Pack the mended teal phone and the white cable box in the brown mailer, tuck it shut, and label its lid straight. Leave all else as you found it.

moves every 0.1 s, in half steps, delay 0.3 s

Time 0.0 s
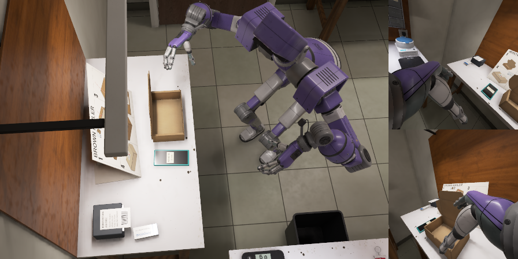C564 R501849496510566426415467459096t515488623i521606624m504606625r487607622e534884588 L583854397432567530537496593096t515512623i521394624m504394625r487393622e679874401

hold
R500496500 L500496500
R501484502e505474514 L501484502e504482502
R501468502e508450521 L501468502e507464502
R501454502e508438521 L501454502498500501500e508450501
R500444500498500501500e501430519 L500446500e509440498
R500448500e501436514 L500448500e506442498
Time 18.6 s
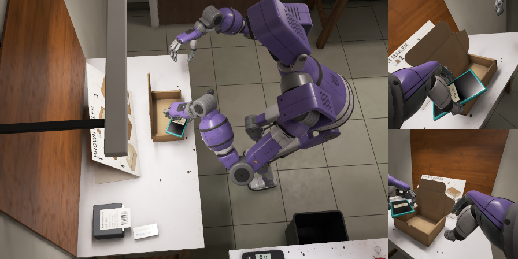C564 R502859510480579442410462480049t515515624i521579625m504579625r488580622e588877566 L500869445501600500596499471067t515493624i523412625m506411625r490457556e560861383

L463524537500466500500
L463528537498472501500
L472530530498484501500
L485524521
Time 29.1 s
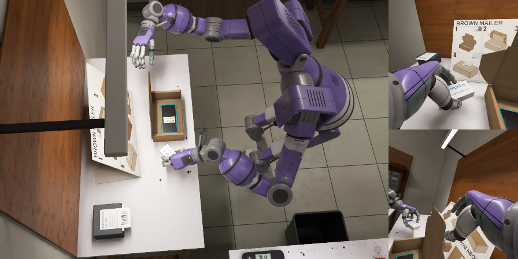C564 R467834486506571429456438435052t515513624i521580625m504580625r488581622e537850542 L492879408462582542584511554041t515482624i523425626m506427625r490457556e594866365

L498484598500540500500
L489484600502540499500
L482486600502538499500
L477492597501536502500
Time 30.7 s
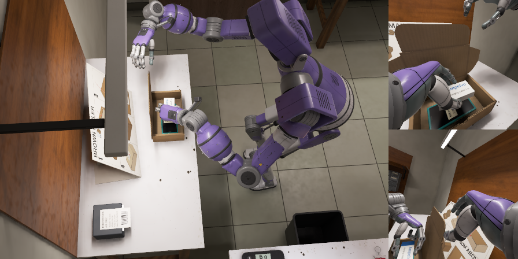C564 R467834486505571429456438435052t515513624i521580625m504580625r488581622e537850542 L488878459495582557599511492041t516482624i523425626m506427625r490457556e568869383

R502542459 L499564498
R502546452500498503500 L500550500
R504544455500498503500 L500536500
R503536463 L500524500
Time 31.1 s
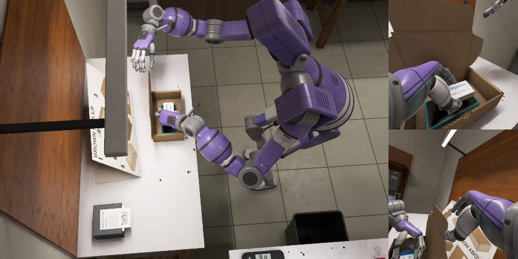C564 R467838482506571430456438435052t515513624i521580625m504580625r488581622e537852541 L487889459495581558599511492041t516482625i523425626m506427625r490457556e571871383

R500522480 L502514499
hold
hold
R500500500
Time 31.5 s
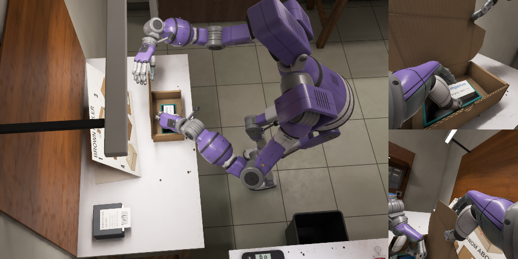C564 R468846474506571429458438434052t515513624i521580625m504580625r488581622e538857536 L487894459495581558599512492041t517482625i524425626m506427625r490457556e573873384

R500500500501498502500t500501500r500499500
R500500500502496509500 Lt498487498
R503500500500492517500r500498500
R504500499499488526500t501505500i500497500m500498500
R504500499498486531500t500502500i500498500r500498500
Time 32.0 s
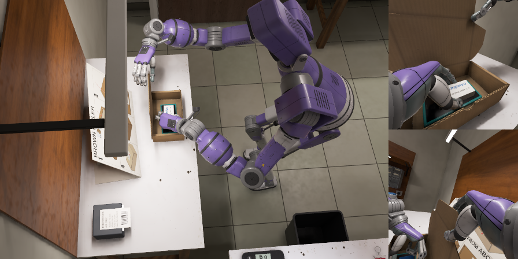C564 R468847474505571430460437433051t515514624i521580625m504580625r488580622e538857536 L487894459495581558599512492040t517482624i524425626m507427625r490457556e573873384

R506500501498488534500t500505500i500498500
R506500501498488534500t500511499i500494500m500497500
R508502501499492536500t500514498i500492499m500496499
R510502500499494536500
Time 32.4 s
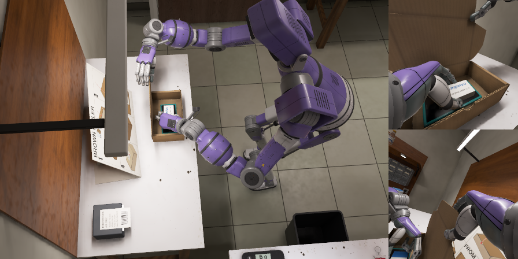C564 R469846473498571429477431432048t516516624i520578625m504579625r488579622e538857535 L487894459495581558599512492040t517482624i524425626m506427625r490457556e573873384

R511504502498496538500t497508499i501494500
R510504500498498538500t496505499i501495500m500499500r500493500 Lt497488498i500508499
R510504500498498538500t495503500i501496500m500500501
R510506500498498538500t494502500i501496500
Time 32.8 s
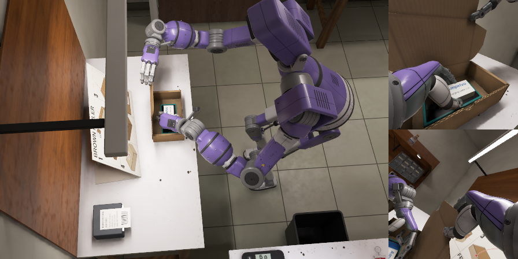C564 R470847474481567428501427432040t520520624i520577625m504575624r488578622e541861535 L487894459495581558599512492040t517482624i524425626m506427625r490457556e573873384

R510508500497498540500t494501500r500497500
R509510498497498540500i501497500
R507510500498500538500t493500500m500501500r500501500
R507512500497500537500t493498500i501498500m500502500r500505500
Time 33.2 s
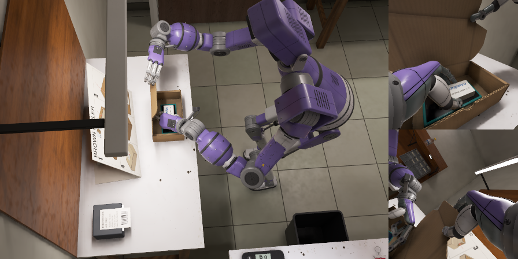C564 R472847474467559427518428433041t522520624i519578625m504575625r488572622e544865535 L487894459495581558599512492040t517482624i524425626m507427625r490457556e573873384

R507512500497498537500t493496500i501499500r500507500
R507514500498498538500
R504514499498498538500t492495500i502499500m500501500 Lt496488498i499508498
R504514499498498538500t491495500
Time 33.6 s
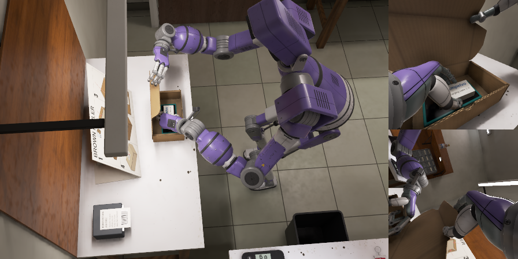C564 R473848474452546426537434435041t521520624i519578626m504576625r488574622e549871534 L487894459495581558599512492040t517481624i524425626m507427625r490457556e573873384

R504514499498498538500t490494500
R503514500498500538500t489493501i502498500
R503514500498500538500t489493500
R503514500498498538500t489492500i503499499e510506503 L500510500497500500500
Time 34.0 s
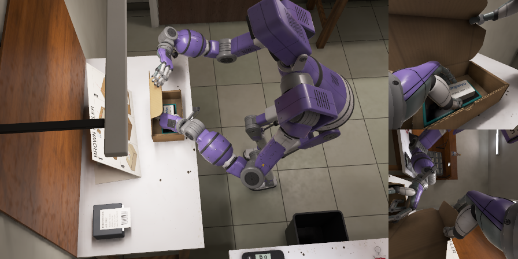C564 R475849474442531425553445436042t520520624i520577626m504577625r488578622e552874532 L487894459495581558599512492040t517481624i524425625m507427625r490457556e573873384

R501512502498498534500t488492500e508500514
R498510501499500526500e503500510
R498506501501500514500t487492499i502501500
Ri501502500
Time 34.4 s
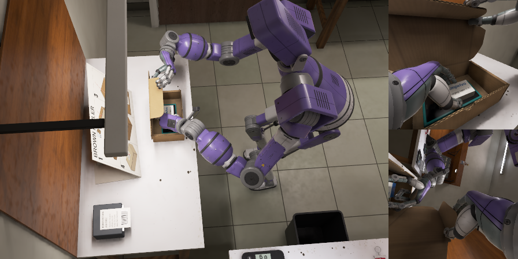C564 R476851474436512424566459437042t518519624i521575625m504577625r488578622e555877531 L487894459495581558599512492040t517481624i524425625m506427625r490457556e573873384

Rt487492499i501502501 Lt495488498m500506498
Ri501503501
Rt487491499
R497496502501500492500t487491499i501504500
R494492502500500480500t486490499i501505500m500501500r500501500
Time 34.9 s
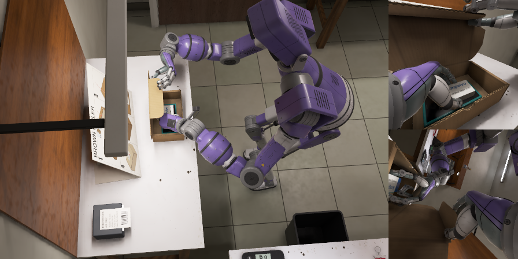C564 R476852474435507424569464437043t517518624i521575625m504577625r488578622e556878532 L487894459495581558599512492040t517481624i524425625m507427625r490457556e573873385

R494490502500500470500
R492488503498502464500t487490499i501505500
R492488503499502461500r500501500
R492488503498504460500t490492498i501504500m500501500r500501500
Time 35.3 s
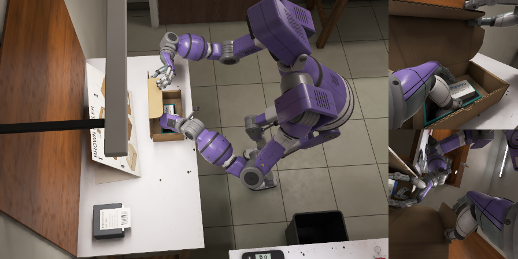C564 R475852474436512424566457438047t514516624i521577625m504578625r488578622e556877532 L487894459495581558599512492040t517481624i524425625m507427625r490457556e573873385

R492490503496504461500t493493498
R494490505496504461500t497496499m500501500r500501500
R501488512496504461500t505504500i500497500m500498499r500497500
R512486523496504464500t508515500i499491500m500496499r500495500
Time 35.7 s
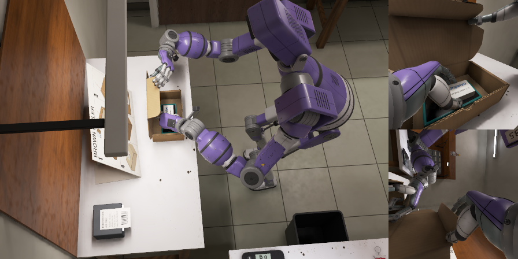C564 R474850474442530425548438438056t507510624i522583625m504579625r488579622e555876534 L487894459495581558599512492040t517481624i524425625m507427625r490457556e573873385

R528482541496508471500t508525498i499485499m500493499
R543480555497510475500t505523496i499486498m500495499r500503500
R543490548495512474500t502493501i500504500m500504501
R532502534494516468500t500487502i500507501m500504501r500502500
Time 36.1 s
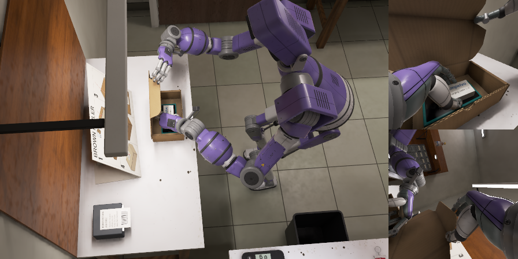C564 R477847479448542426528426438039t513521623i521576625m504575624r488575622e557876540 L487894459495581558599512492040t517481624i524425625m507427625r490457556e573873385

R520510520494518465500t500484503i500509501m500505501r500501500
R513514518496518464500t500495500i500502500m500501500r500499500
R509518518496518464500t500498500m500501500r500501500
R503518518494518465500r500499500
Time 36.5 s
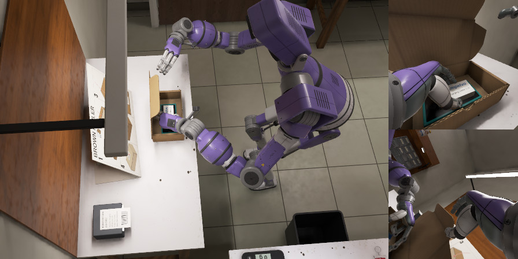C564 R484846486450550430507421439043t515519624i521577625m504577625r488579622e564878546 L487894459495581558599512492040t517481624i524425625m507427625r490457556e573873385

R497518520494518465500r499500500
R494518519496518464500i500499500m500499500r500499500
R490520520496518464500t500501500
R488520521494518465500i500500501m499500500
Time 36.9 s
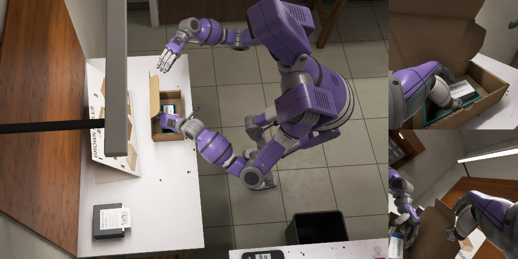C564 R486850490455560434479421443047t515516624i521578625m504578625r488578622e570879552 L487894459495581558599512492040t517481624i524425625m507427625r490457556e573873385

R487520522496518464500t500505500i500498500m500499500
R485520521496518464500t500500501i501500500m500500501r500499500
R483520520496518464500t500501500i500499500m500499500
R481520519494518465500i500499500
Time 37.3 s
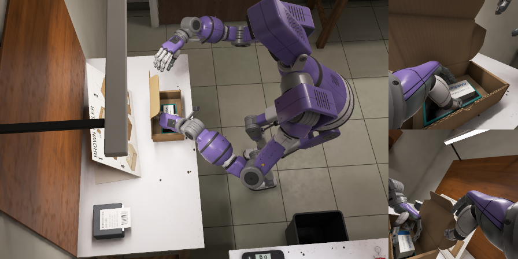C564 R484854495464569437452428450046t515516624i521578626m504577625r488578622e571877556 L487894459495581558599512492040t517481624i524425625m507427625r490457556e573873385

R481518519496518464500i500499500
R479518518497518465500t500501500i500499500r500499500
R476516518497518465500m500499500
R476518515496518464500m501500500r500499500
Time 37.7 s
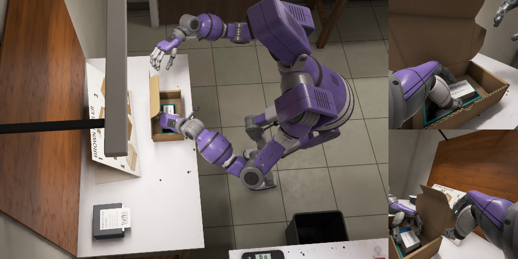C564 R481859499475575438429443460043t515518624i521576625m504576625r488577622e570875559 L487894459495581558599512492040t517481624i524425625m507427625r490457556e573873385

R474516512496518464500m500499500
R471516511497520465500i500499500r500499500
R468514511497520465500m500499500
R467514509494518465500r500499500
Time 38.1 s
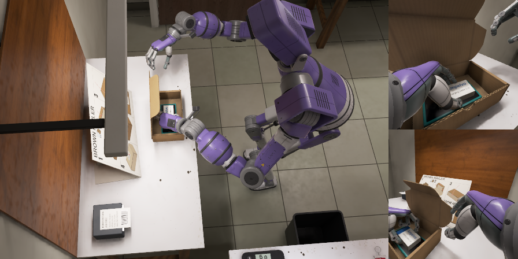C564 R477863502487578439412463471042t515519624i521576625m504576625r488576622e566872559 L487894459495581558599512492040t517481624i524425625m507427625r490457556e573873385

R466516500494518465500t500501500m500499500
R467518492496516468500
R479514471499512478500
R494510455499506488500
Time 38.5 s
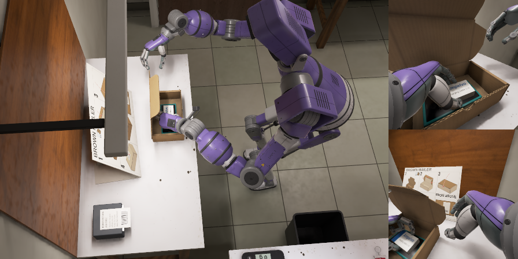C564 R471866504499577437402486485041t515519624i521575625m504575625r488575622e559868557 L487894459495581558599512492040t517481624i524425625m507427625r490457556e573873385

R518508457
R536504468
R549504482
R555504487
